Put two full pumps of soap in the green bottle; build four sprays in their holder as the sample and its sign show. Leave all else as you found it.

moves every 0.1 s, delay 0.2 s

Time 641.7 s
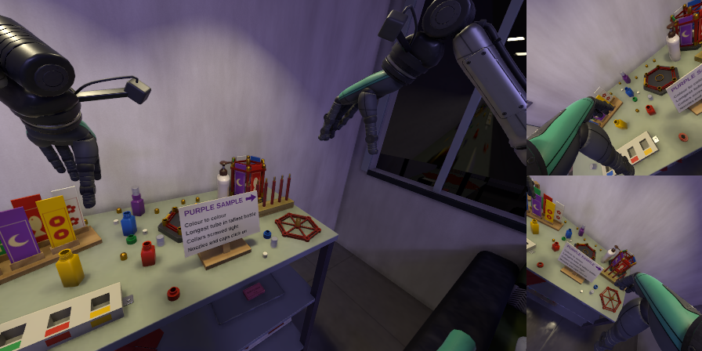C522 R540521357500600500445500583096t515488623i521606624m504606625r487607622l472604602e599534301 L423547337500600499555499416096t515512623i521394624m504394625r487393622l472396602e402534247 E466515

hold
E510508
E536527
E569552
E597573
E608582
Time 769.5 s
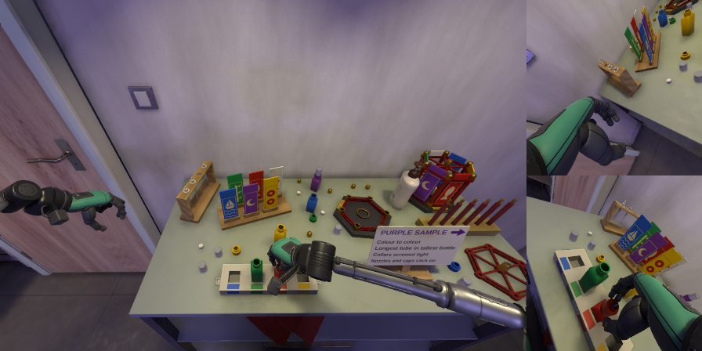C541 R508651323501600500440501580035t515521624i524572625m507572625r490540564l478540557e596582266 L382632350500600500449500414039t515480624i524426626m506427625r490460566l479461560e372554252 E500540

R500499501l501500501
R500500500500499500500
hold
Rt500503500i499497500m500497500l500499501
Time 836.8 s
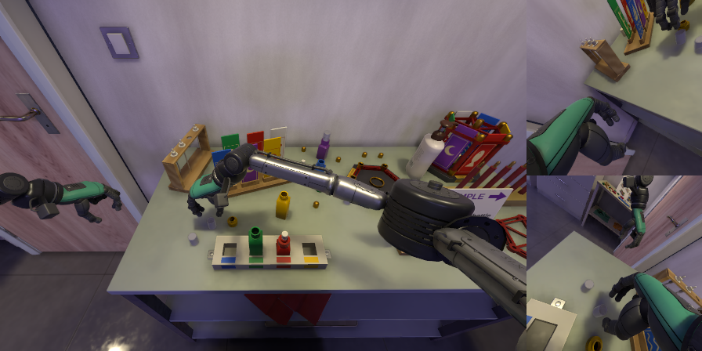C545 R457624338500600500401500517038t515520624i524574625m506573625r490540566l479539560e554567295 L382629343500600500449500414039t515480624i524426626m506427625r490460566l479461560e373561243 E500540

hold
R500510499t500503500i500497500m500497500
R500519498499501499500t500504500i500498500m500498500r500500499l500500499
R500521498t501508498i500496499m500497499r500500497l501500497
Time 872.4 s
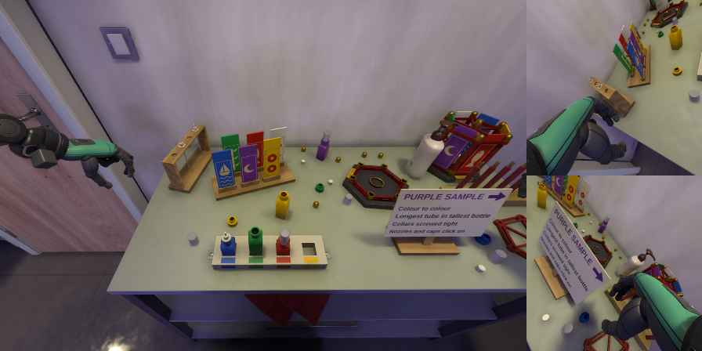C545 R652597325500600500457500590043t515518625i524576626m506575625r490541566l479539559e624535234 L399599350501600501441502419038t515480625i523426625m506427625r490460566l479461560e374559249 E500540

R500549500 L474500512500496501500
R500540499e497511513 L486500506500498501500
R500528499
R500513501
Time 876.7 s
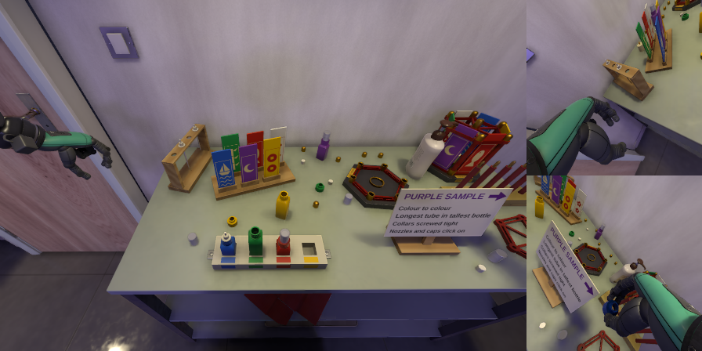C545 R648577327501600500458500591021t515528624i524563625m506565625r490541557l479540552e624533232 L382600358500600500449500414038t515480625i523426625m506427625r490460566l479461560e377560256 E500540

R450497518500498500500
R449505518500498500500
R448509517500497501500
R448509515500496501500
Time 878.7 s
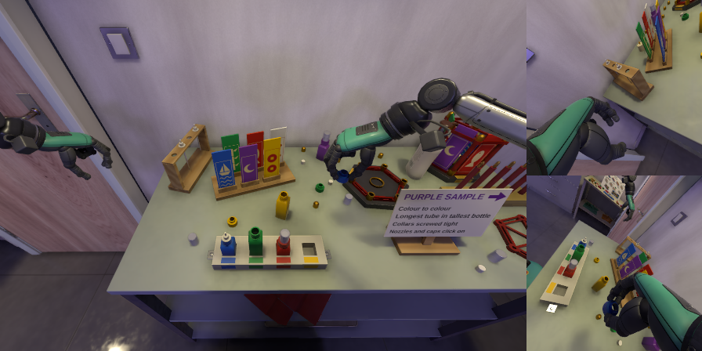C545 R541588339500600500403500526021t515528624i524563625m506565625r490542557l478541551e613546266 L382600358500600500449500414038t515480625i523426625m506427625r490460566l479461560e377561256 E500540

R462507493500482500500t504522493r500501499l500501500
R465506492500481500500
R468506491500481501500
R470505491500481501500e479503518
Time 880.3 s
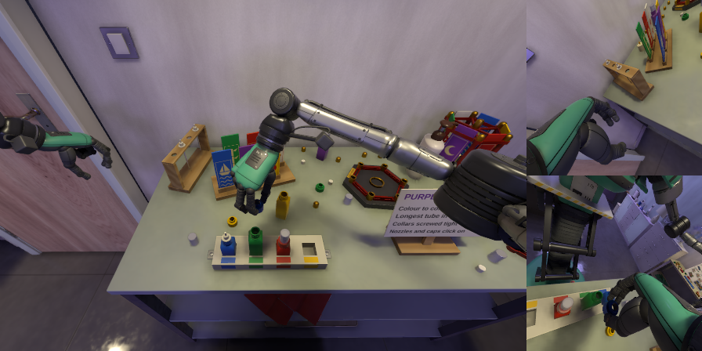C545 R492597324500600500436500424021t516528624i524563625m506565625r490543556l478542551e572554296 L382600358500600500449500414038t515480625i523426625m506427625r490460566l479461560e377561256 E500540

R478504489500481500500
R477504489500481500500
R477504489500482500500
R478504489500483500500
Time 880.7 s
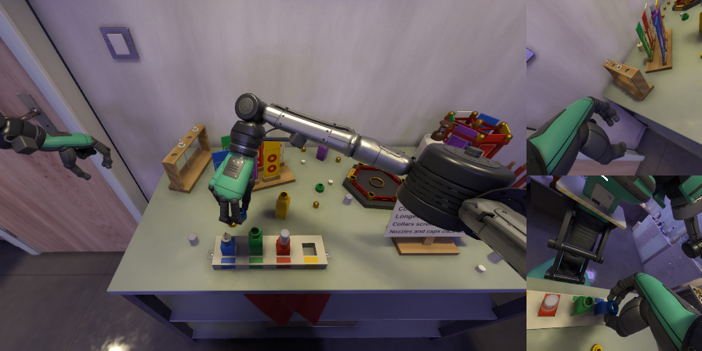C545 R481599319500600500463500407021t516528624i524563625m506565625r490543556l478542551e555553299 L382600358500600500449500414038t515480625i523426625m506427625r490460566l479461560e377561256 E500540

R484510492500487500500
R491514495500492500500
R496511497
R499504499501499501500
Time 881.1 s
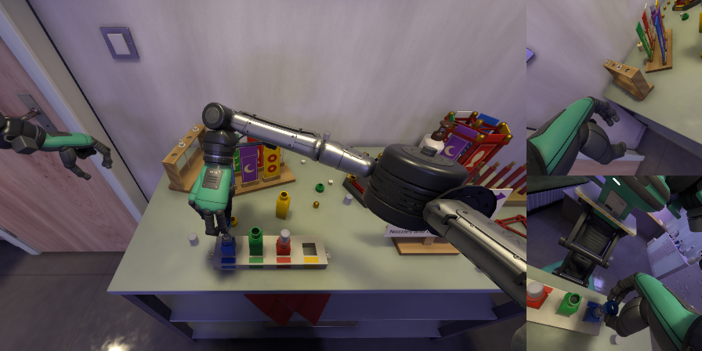C545 R474603316500600500481500402021t516528624i524563625m506565625r490543556l478542551e545554299 L382600358500600500449500414038t515480625i523426625m506427625r490460566l479461560e377561256 E500540

hold
R501499500500500500500
hold
hold
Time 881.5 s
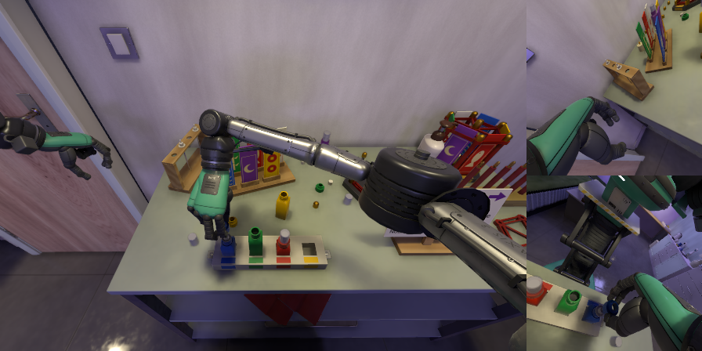C545 R473604316500600500482500402021t516528624i524563625m506565625r490543556l478542551e545555299 L382600358500600500449500414038t515480625i523426625m506427625r490460566l479461560e377561256 E500540

R501502499
R502504499
R502505499
R502505499
R501505499
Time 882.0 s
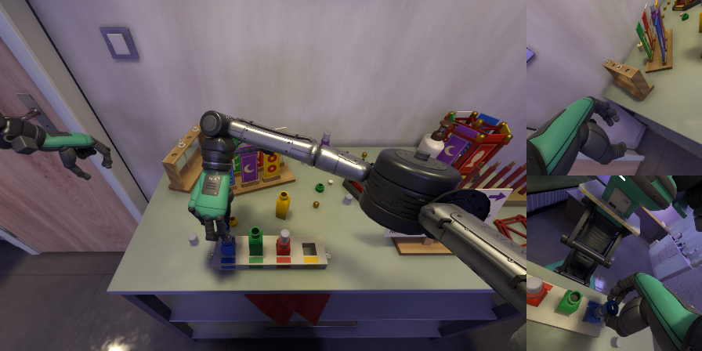C545 R474605316500600500482500402021t516528624i524563625m506565625r490543556l478542551e545555299 L382600358500600500449500414038t515480625i523426625m506427625r490460566l479461560e377561256 E500540

R500505500e501499500
R500506500
R500506500
R500505500
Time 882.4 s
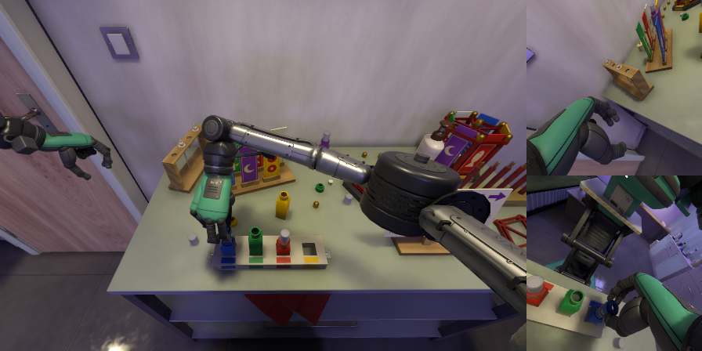C545 R474608315500600500482500402021t516528624i524563625m506565625r490543556l478542551e545556299 L382600358500600500449500414038t515480625i523426625m506427625r490460566l479461560e377561256 E500540

R500505500
R501506500
R501506500
R500506500
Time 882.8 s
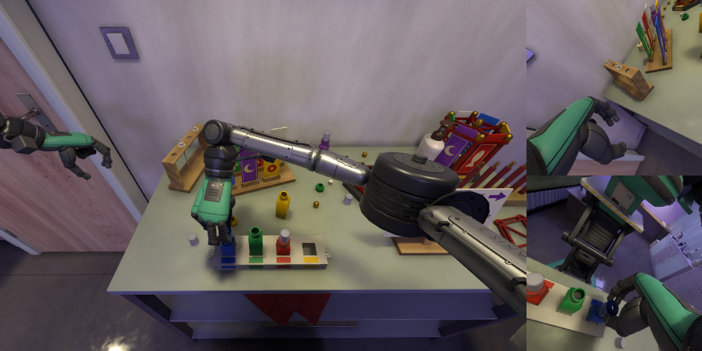C545 R474610315500600500482500402021t516528624i524563625m506565625r490543556l478542551e545557298 L382600358500600500449500414038t515480625i523426625m506427625r490460566l479461560e377561256 E500540

R500505499
R500505499
R500505500
R500506500
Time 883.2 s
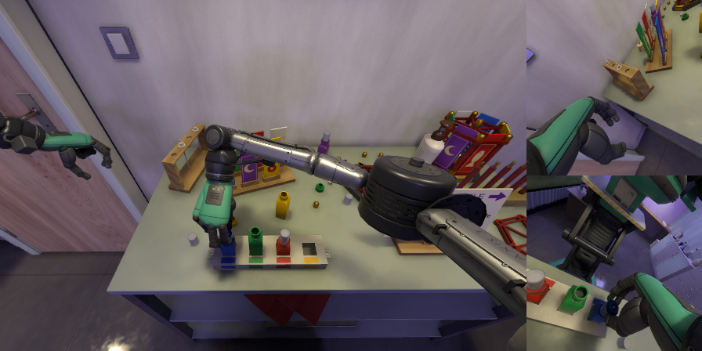C545 R474613315500600500482500402021t516528624i524563625m506565625r490543556l478542551e545558298 L382600358500600500449500414038t515480625i523426625m506427625r490460566l479461560e377561256 E500540

R500504500
R500500500
hold
hold
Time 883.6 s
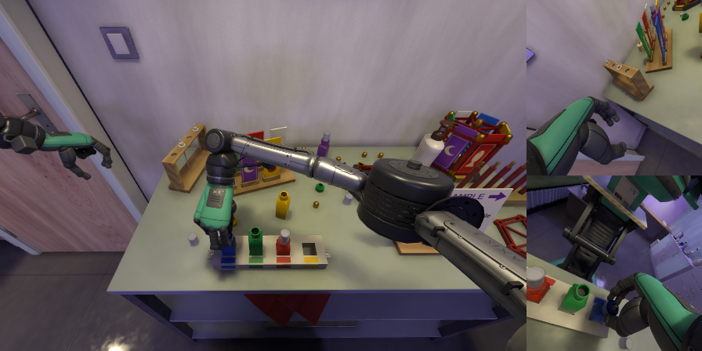C545 R474614316500600500482500402021t516528624i524563625m506565625r490543556l478542551e544558298 L382600358500600500449500414038t515480625i523426625m506427625r490460566l479461560e377561256 E500540

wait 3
R500500500500503500500
R500500499500515500500t503522493i497488497
R500500499500528500500
R501501500500541500500t503521493m500490496
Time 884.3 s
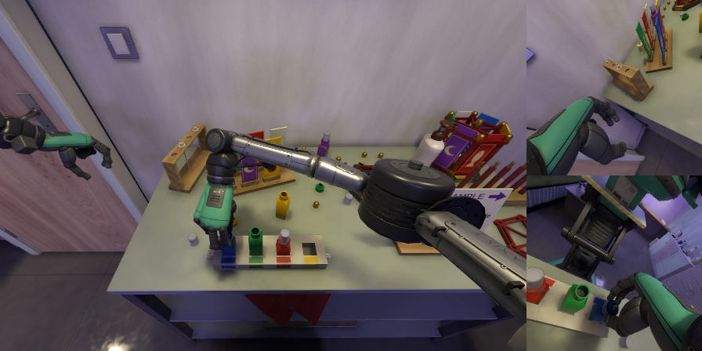C545 R474614315500600500478500402021t515528624i524563625m506565625r490543556l478542551e545559298 L382600358500600500449500414038t515480625i523426625m506427625r490460566l479461560e377561256 E500540

R501501500500550500500e549509493
R500501500500554500500t503520493i498489496
R500501500500554500500
R500501500501552501500m500491496
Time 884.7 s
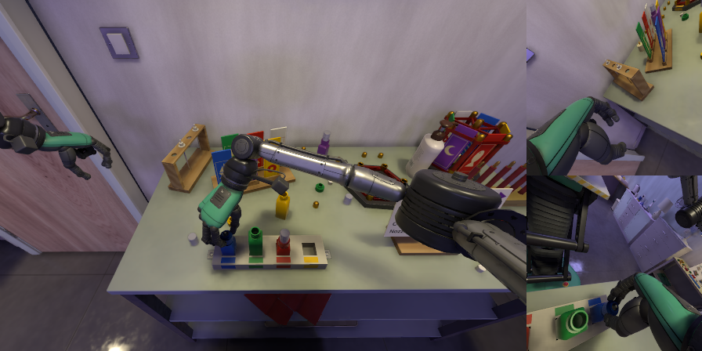C545 R474614315501600500419501442021t515528624i523563626m506565625r490543556l478542551e565563295 L382600358500600500449500414038t515480625i523426625m506427625r490460566l479461560e377561256 E500540

R499501500501550501500t503520494
R499501500500549500500e519506490
R499501501500549500500
R499501501500551500500
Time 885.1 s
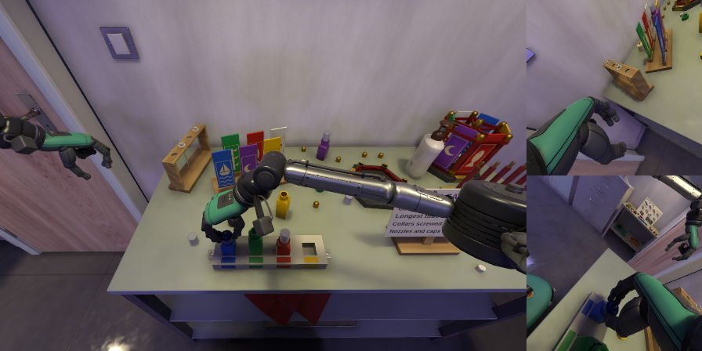C545 R474614315500600500401500512021t516528624i523563625m507565625r490543556l478542551e578564290 L382600358500600500449500414038t515480625i523426625m506427625r490460566l479461560e377561256 E500540

R499501500501553500500
R499501500501554500500
R499501500500555500500
R499501500500555499500
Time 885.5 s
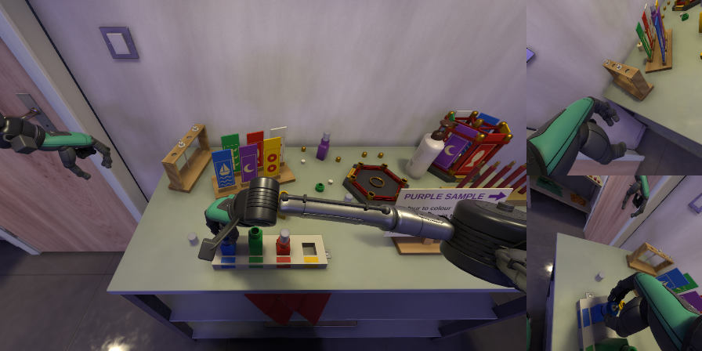C545 R473614315499600500436500577021t516528624i523563625m507565625r490543556l478542551e574572287 L382600358500600500449500414038t515480625i523426625m506427625r490460566l479461560e377560256 E500540

R499501500500554499500e451518498
R499501500500548499500
R500501499500538498500
R500501499500525498500
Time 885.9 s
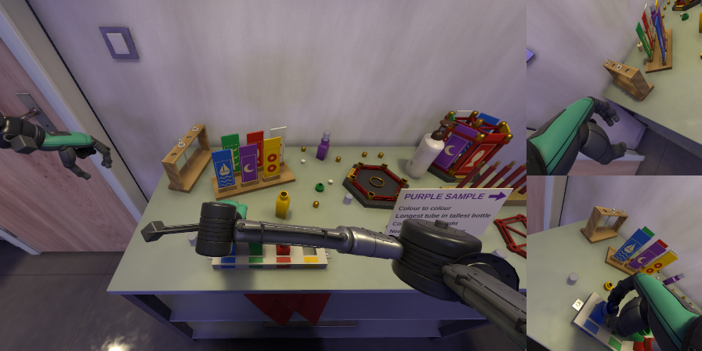C545 R473614316498600500508500600021t515528624i523563625m507565625r490543556l478542551e556580286 L382600358500600500449500414038t515480625i523426625m506427625r490460566l479461560e377560256 E500540

hold
hold
Rt503519494i499491497m499492497
R500501499499499500500t501509498i500496499m500496499
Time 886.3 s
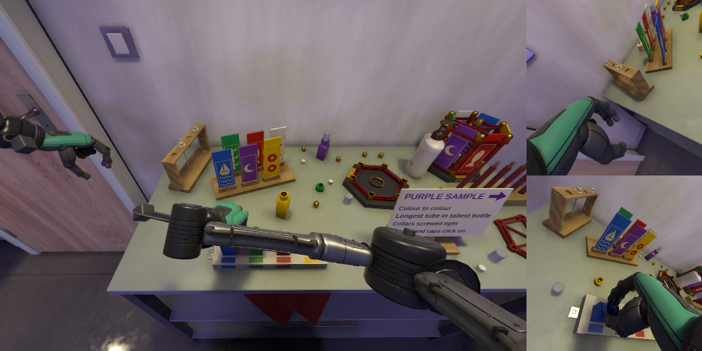C545 R473614316499600501529500596021t515528624i523563625m507565625r490543556l478542551e550582285 L382599358500600500449500414038t515480625i523426625m506427625r490460566l479461560e377560256 E500540

R500501499500497500500t500499500i499500500m501500500
R500501500500496499500i500501500m500501500
R500501500500494499500t500498500i500501500m500502500
R500501500499484500500t500498500i500502500m500502500
R500500500499471500500t500497500i500503500m500503500e529490506
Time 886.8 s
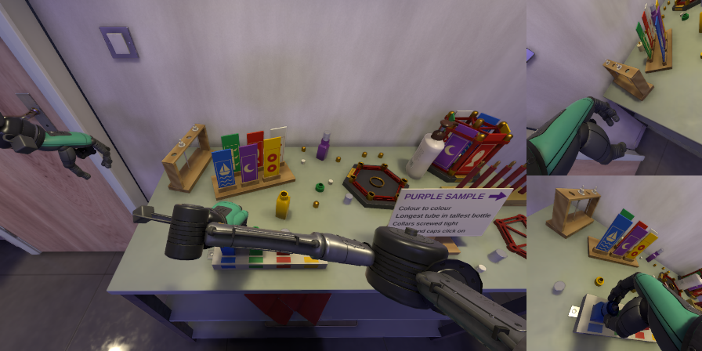C545 R473614316500600501525499597025t515526624i523565625m507567625r490543556l478542551e551582285 L382600358500600500449500414038t515480625i523426625m506427625r490460566l479461560e377560256 E500540

R501500501500459500500t500496500i500507500m500505500r500499502l500500502
R501499501500451501500m500503500r500498506l501498505
R501499500500447501500m500502500r500499504l500499503e544480503
R500499501500447501500r500499503l501498505
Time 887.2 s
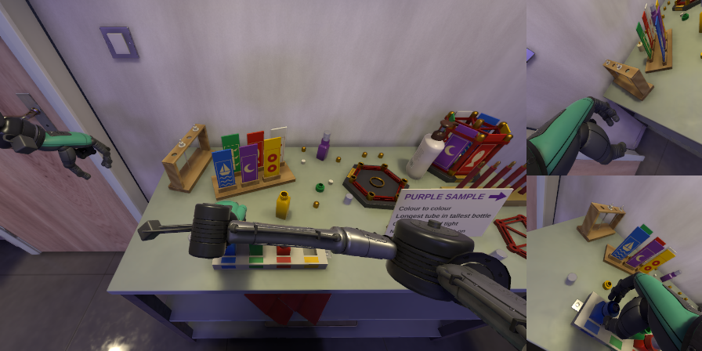C545 R473615315501600500478500598033t515523624i523570625m507571625r490542557l478542552e566577287 L382600358500600500449500414038t515480625i523426625m506427625r490460566l479461560e377561256 E500540

R500499501499447501500r500498504l500500503
R500498501499447501500
R500498501500448501500l500500502e508473510
R500498501500451501500r500500502
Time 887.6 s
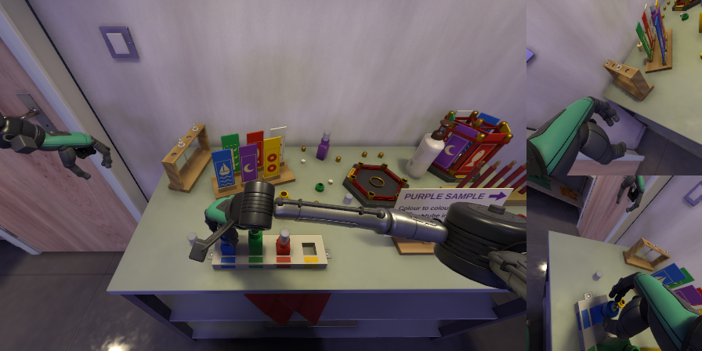C545 R473615315501600500416501554036t515521624i523572625m507572625r490540563l478540557e578567289 L382599358500600500449500414038t515480625i523426625m506427625r490460566l479461560e377560256 E500540

R499498501499452501500
R499499500499451501500r500501501
R499499500499450501500r500501501l501499501
R499499499499449501500
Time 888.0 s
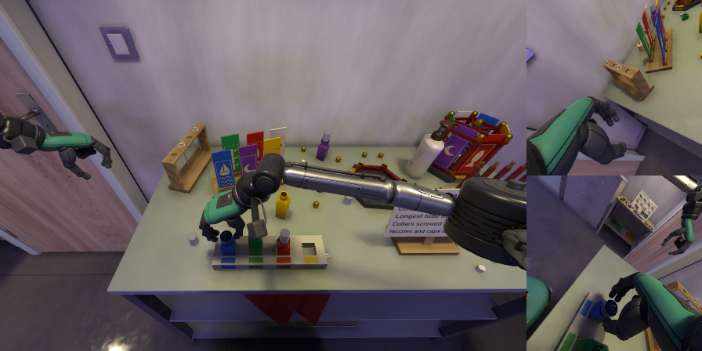C545 R473615315501600500401501484036t515521624i523572625m507572625r490539565l478540559e573562293 L382600358500600500449500414038t515480625i523426625m506427625r490460566l479461560e377561256 E500540

R499499499500447500500e454490512
R499499499500447500500
R499499500500453500500
R500499499500462500500e461489502
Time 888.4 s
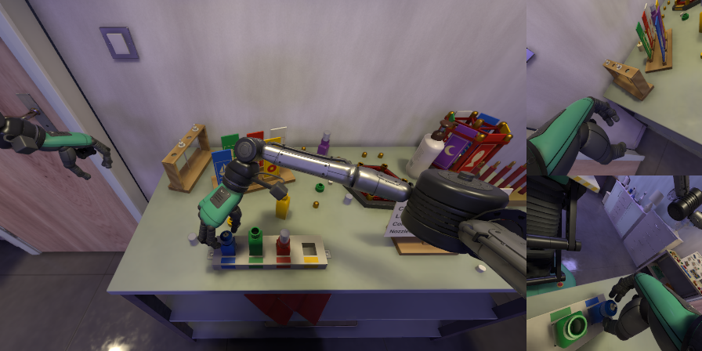C545 R473615315500600500432500427036t515521624i523572625m507572625r490540566l479539560e560561297 L382600358500600500449500414038t515480625i523426625m506427625r490460566l479461560e377561256 E500540

R501499499500476500500
R501499500501490499500
hold
R500500500500500500500
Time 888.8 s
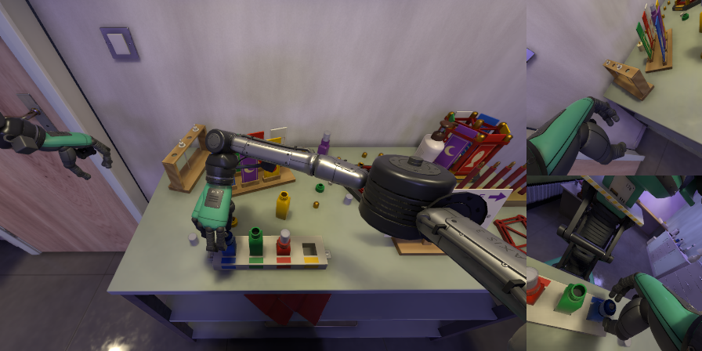C545 R473615316499600499482499402036t515521624i523572625m507572625r490540566l479539560e543557298 L382600358500600500449500414038t515480625i523426625m506427625r490460566l479461560e377561256 E500540

hold
hold
R502501500
R504502500
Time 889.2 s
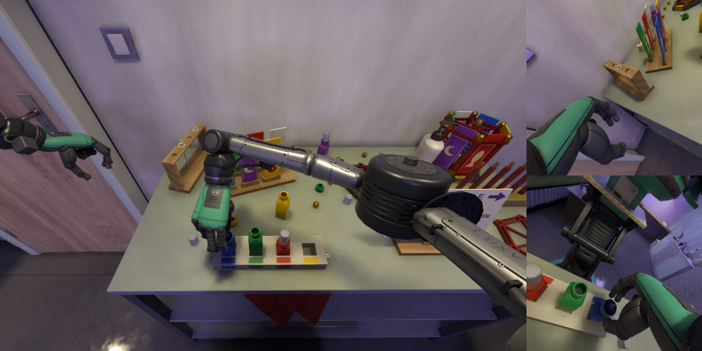C545 R473615316499600500482500402036t515521624i523572625m507572625r490540566l479539560e543557298 L382600358500600500449500414038t515480625i523426625m506427625r490460566l479461560e377561256 E500540

R505502500
R502501500
hold
R500500500500500499500
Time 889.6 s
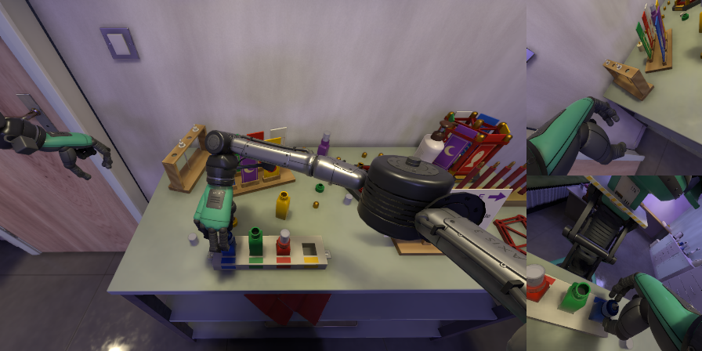C545 R474616316499600500482500402036t515521624i523572625m507572625r490540566l479539560e544557298 L382600358500600500449500414038t515480625i523426625m506427625r490460566l479461560e377561256 E500540

hold
Ri500499500
Rt500505500i500495500m500496500
R500499500
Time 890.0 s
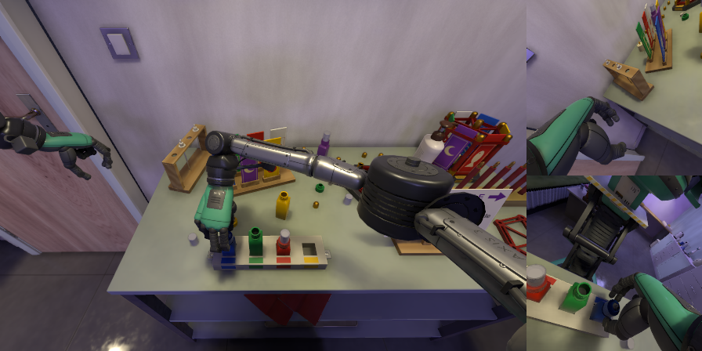C545 R474616316500600500482500402036t515521624i523572625m507572625r490540566l479539560e544557298 L382600358500600500449500414038t515480625i523426625m506427625r490460566l479461560e377561256 E500540

R500499501500501500500i500495500m500496500
R500499500500502500500t500504500i500495500m500496500
R501500500500503500500t500504500i500495500m500496500
R501500500500504501500t500499500i500494500m500498500
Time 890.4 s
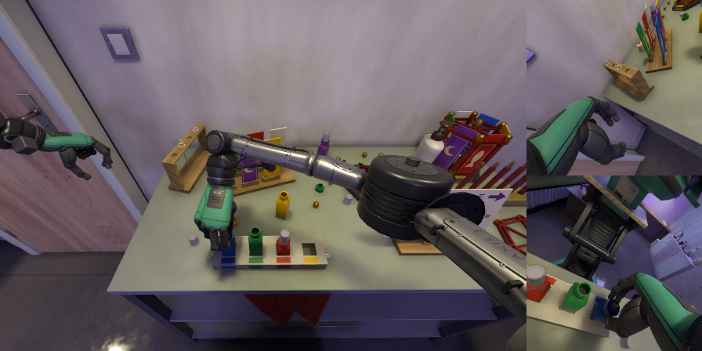C545 R474615316500600500481500402026t515526624i523566626m507567625r490540566l479539560e544557298 L382600358500600500449500414038t515480625i523426625m506427625r490460566l479461560e377561256 E500540

R500500500501512501500t500504499i500498499
R500500500501525500500t501512497i499495498m499495498r500500498l500501498
R501500501500537500500t502521494i499493497m499492497r500500497l501500497e538506498
R501501501500547500500t503520494i499492497m499491496
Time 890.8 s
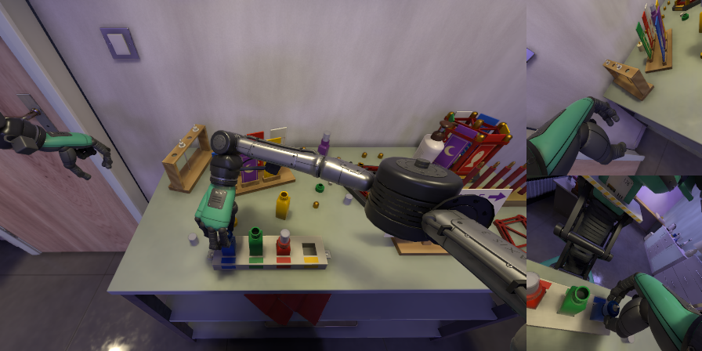C545 R474615316500600501462501407023t514527624i524564625m507566625r490540566l479539559e550559298 L382600358500600500449500414038t515480625i523426625m506427625r490460566l479461560e377561256 E500540

R501501501500552500500t503519494i499490497m500490496r500500497l501500497
R500500501500554500500r500500497e547500490
R500500501501552501500l500500498
R500500500501548501500r500500497l500500498
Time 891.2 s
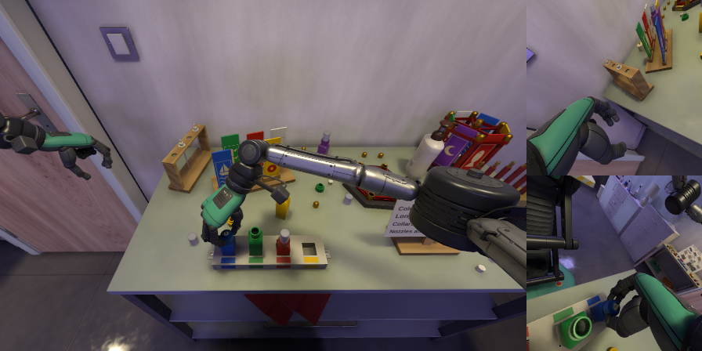C545 R474615316501600500410501456021t514529624i524563625m506566625r490540562l479539556e569560295 L382600358500600500449500414038t515480625i523426625m506427625r490460566l479461560e377561256 E500540

R500500500500546501500e521502491
R500501500500545500500t504519494r500501497l500501498
R500501500500546500500
R500501500500549500500
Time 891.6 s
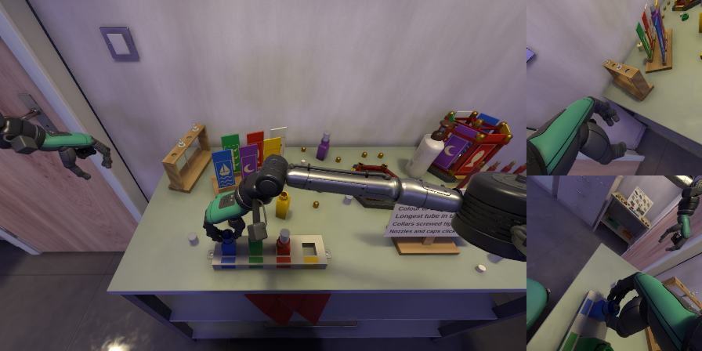C545 R474616315500600500403500523021t514529624i525563625m507566625r490540559l479540553e579560291 L382600358500600500449500414038t515480625i523426625m506427625r490460566l479461560e377561256 E500540

R499501501501552500500r500501498l500501498
R499501501501554500500
R499501501501555500500
R500501501500555499500r499502499l500501499e455521500
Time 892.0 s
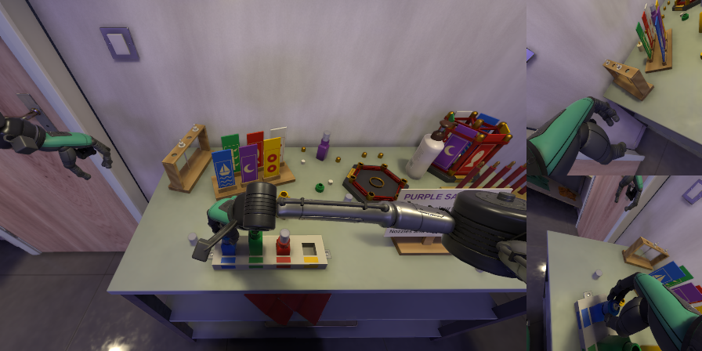C545 R474616315500600500444500583021t515529624i525563625m507566625r490541557l478541551e573569289 L382600358500600500449500414038t515480625i523426625m506427625r490460566l479461560e377561256 E500540

R500501501500554499500
R500501500501546499500
R500501500500536498500
R501500500500522498500
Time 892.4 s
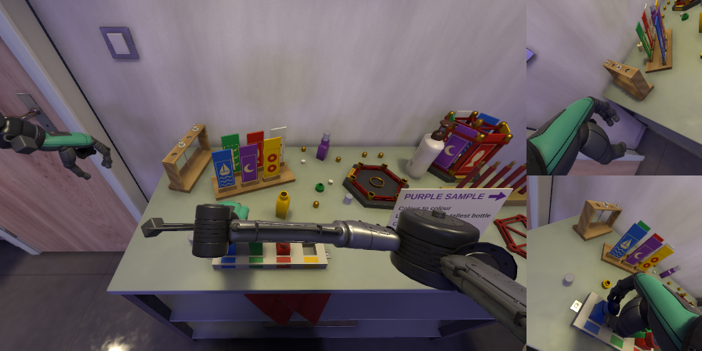C545 R474615316499600500516500599021t515529624i525563625m507566625r490543556l478542550e556578288 L382600358500600500449500414038t515480625i523426625m506427625r490460566l479461560e377561256 E500540

R501500500500509499500
hold
hold
R500500500500498499500t502511497i498494498m499494498
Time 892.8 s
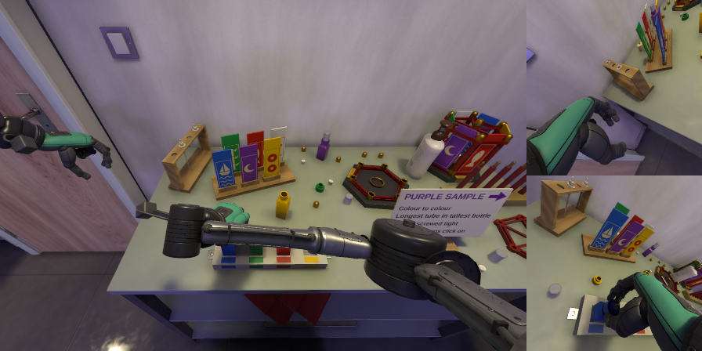C545 R474615316499600500535500594021t515529624i525563625m507566625r490543556l478542550e550580287 L382600358500600500449500414038t515480625i523426625m506427625r490460566l479461560e377560256 E500540

R500500500500497500500t500502500i500499500m500499500
R500500500500496500500t500499500i500501500m500501500
R501500500500494500500t500499500i500502500m501502500e507495503
R500501500500483500500t500499500i500502500m500502500
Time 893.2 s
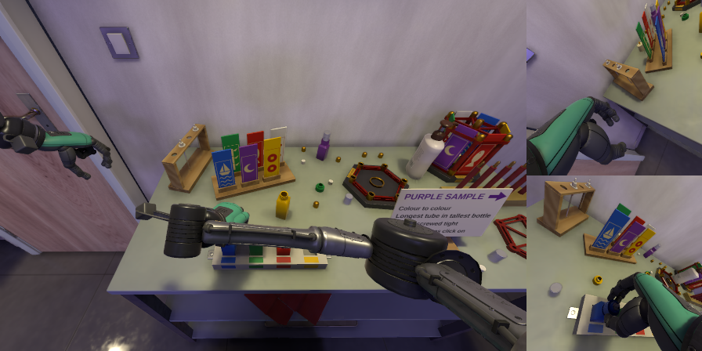C545 R474615316500600500532500595024t515527624i525564625m506567625r490543556l478542550e550579287 L382600358500600500449500414038t515480625i523426625m506427625r490460566l479461560e377561256 E500540

R500500501500471500500t500498500i500503500m500503500
R501500501500458500500t500495500i500506500m500504500r500498502l501499502
R501499501500450500500m500503500r500499504l500499503e546481505
R501499501500447501500r501497505l501498506
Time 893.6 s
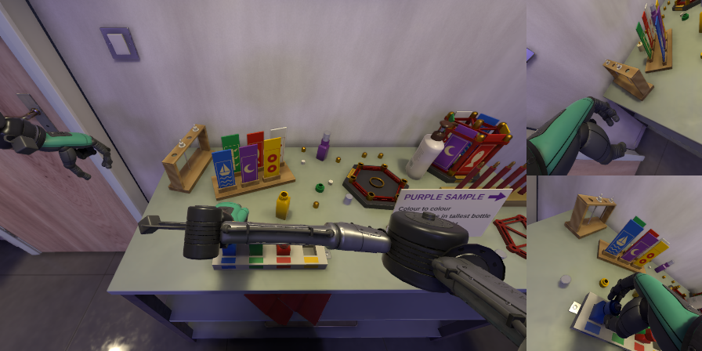C545 R474616316501600500492500600030t515524624i524568625m507570625r490542556l478542551e561576289 L382600358500600500449500414038t515480625i523426625m506427625r490460566l479461560e377561256 E500540

R500499500499446501500t500499500r500499506l500499503
R500499500499446501500i499501500r500500504e530475502
R500499500500448501500r500500504l500500502
R499498501500451501500r500500502e509471509
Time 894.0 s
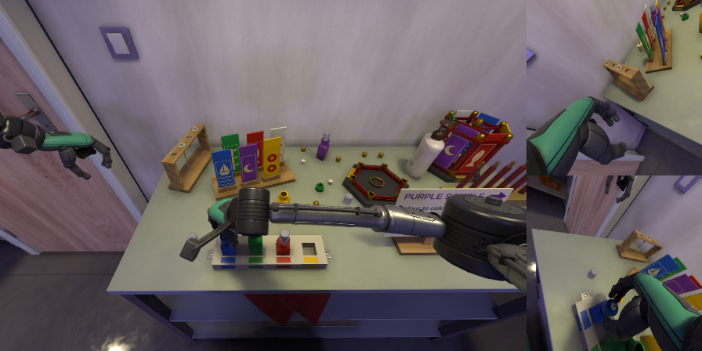C545 R474616316501600500424501565035t515521624i524572625m507572625r490540563l478540555e577566290 L382600358500600500449500414038t515480625i523426625m506427625r490460566l479461560e377560256 E500540

R499498501499455501500r500500502
R499498502499456501500l500500502
R499499500499455501500r500500501
R499498500499453501500
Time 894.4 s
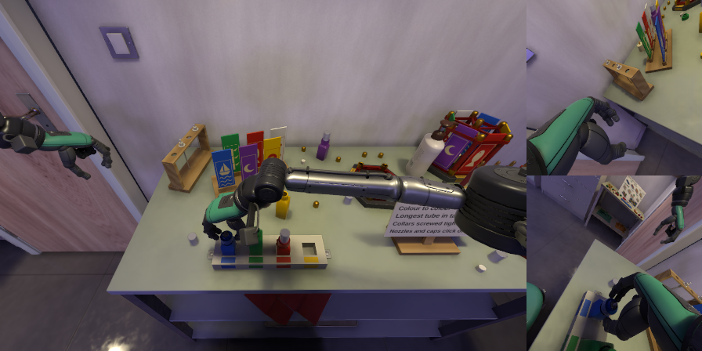C545 R474616316501600500400501502036t515521624i523572625m507572625r490540565l478540558e577557293 L382600358500600500449500414038t515480625i523426625m506427625r490460566l479461560e377560256 E500540

R500499499499449501500l501500501
R499500498500447501500l501499501
R499500498500446500500e449495509
R499499499500448500500
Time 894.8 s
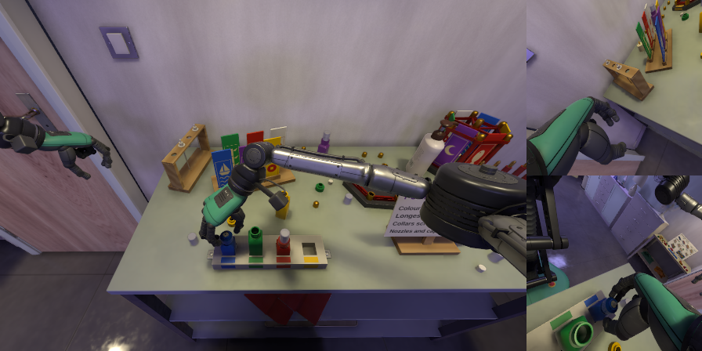C545 R474616316500600500424500435036t515521624i523572625m507572625r490540566l479540559e563559297 L382599358500600500449500414038t515480625i523426625m506427625r490460566l479461560e377560256 E500540

R499499499500456500500
R500500499500468499500e466489502
R501500500500483499500
R501499501
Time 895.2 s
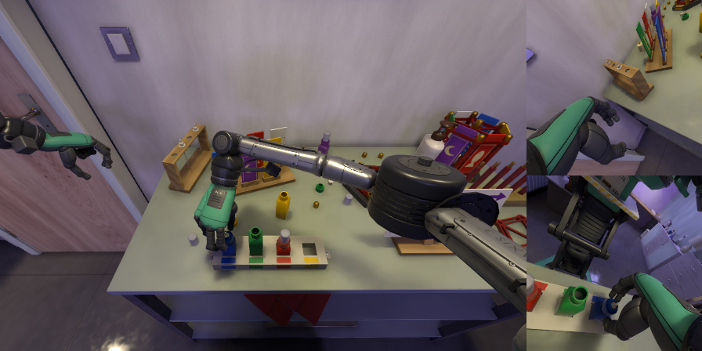C545 R474616316499600500478499402036t515521624i523572625m507572625r490540566l479539560e545556299 L382600358500600500449500414038t515480625i523426625m506427625r490460566l479461560e377561256 E500540

hold
hold
R502500499501500499500t500503500i500497500m500497500
R503500499t500505500i500495500m500495500
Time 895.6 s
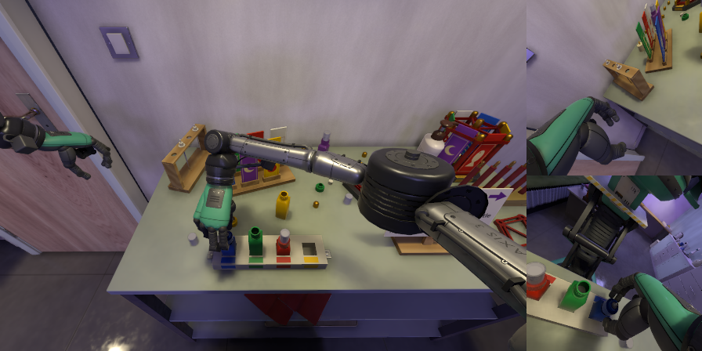C545 R474615316500600500483500402036t515521624i523572625m507572625r490540566l479539560e543555299 L382600358500600500449500414038t515480625i523426625m506427625r490460566l479461560e377560256 E500540

R503499499501501500500
R501499500500503500500t500504500i500495500m500495500
R500500500500504500500t500503500i500495500m500495500
R500500500500506500500t500499500i500495500m500499500
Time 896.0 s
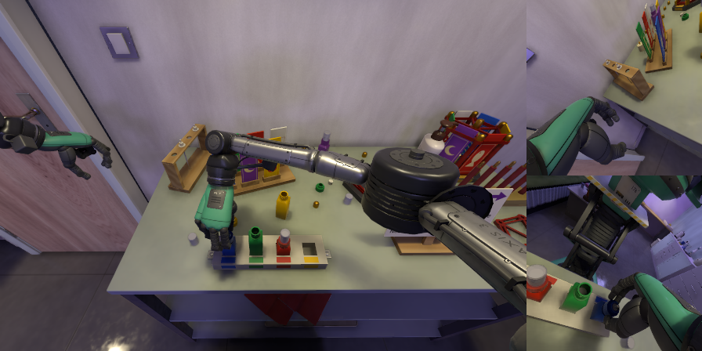C545 R475615316500600501481501402026t515526624i523567625m507567625r490540566l479539560e545555299 L382600358500600500449500414038t515480625i523426625m506427625r490460566l479461560e377560256 E500540

R500500500500517500500i500495500
R500500500500530500500t501505499i500499499m499497499
R501501500501541500500t502514497i500497499m499493498r500500498l500500498e543504497
R501501501501549500500t502521495i499494498m499489496r500500497l501500497
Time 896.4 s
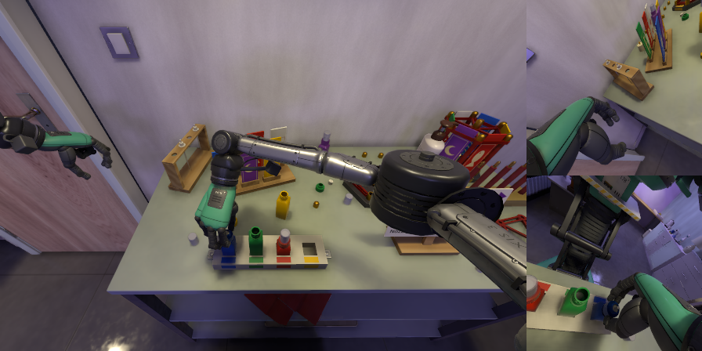C545 R474615316501600501457501410024t514525624i524562625m507566626r490540566l479539560e552556299 L382600358500600500449500414038t515480625i523426625m506427625r490460566l479461560e377561256 E500540

R501500501500553501500t502520495i499492498m500488496e550498492
R500500501501554501500t502519494i498491497m500487495r500500497l501501497
R500500500501550501500r500500497
R500500501501545501500l500500498
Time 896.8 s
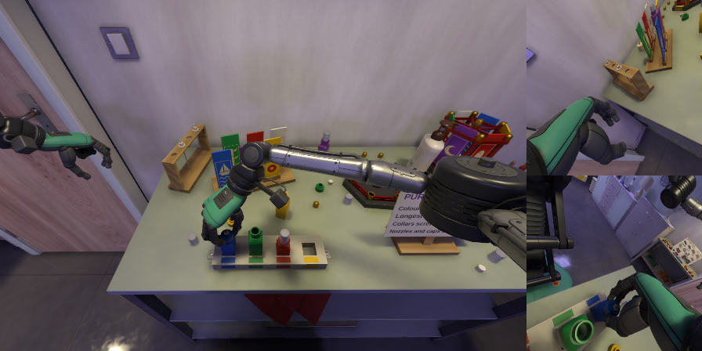C545 R474616316501600501407502463021t515528624i524563625m507566626r490540563l479539556e571556296 L382600358500600500449500414038t515480625i523426625m506427625r490460566l479461560e377561256 E500540

R500501501500543501500r500500497l500500498e517498494
R500501501500542500500
R500500501500543500500r500501497l500501498
R500501501501547500500
